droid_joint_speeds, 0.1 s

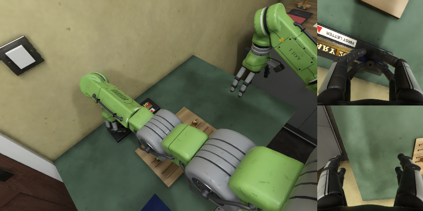R joints -2 -38 90 65 106 164 18, 421 -183 130, 0 0 -100, 0 100 0, 126, tips 18 -74 147, 18 74 147, -18 74 147, -18 -74 147. L joints 12 51 5 40 138 124 62, 650 311 46, -7 -4 -100, -45 89 0, 18, tips 19 17 146, 18 -17 146, -18 -18 147, -18 19 147. Torso joints 741. Base. Camera 161 336 703, 56 -25 -79, -57 -81 -16

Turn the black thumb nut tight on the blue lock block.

[0.00, 0.00, 0.00, 0.00, 0.00, 0.00, 0.00, 0.00, 0.000, 0.000, 0.000, 0.000, 0.000, 0.000, 0.000, 0.000, 0.000, 0.000, 0.000, 0.000, 0.00, -0.09, 0.20, -0.14, -0.13, -0.03, -1.93, 0.98, 0.000, -0.027, -0.012, 0.000, 0.048, -0.012, 0.000, 0.055, -0.011, 0.000, -0.050, -0.020, 0.000, 0.000, 0.000, 0.00]
